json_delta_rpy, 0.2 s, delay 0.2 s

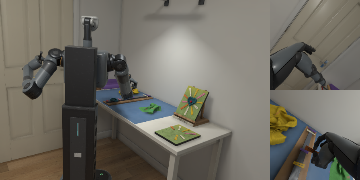R 594 -315 113, 2 -2 -100, 49 -87 2, 0, tips 17 34 108, 25 57 109, 6 44 64, -14 43 58. L 365 422 380, 91 -40 -12, -41 -90 -11, 96, tips 17 13 122, 29 -106 123, 6 -107 125, -18 -107 121. Camera -1472 -352 683, 96 0 -27, 3 -100 8

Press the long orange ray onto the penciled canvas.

{"right": {"position": {"x": -23.6, "y": -31.3, "z": 54.0}, "rotation": {"roll": -2.6, "pitch": -6.2, "yaw": 2.7}}, "left": {"position": {"x": 0.1, "y": -0.1, "z": 0.0}}}
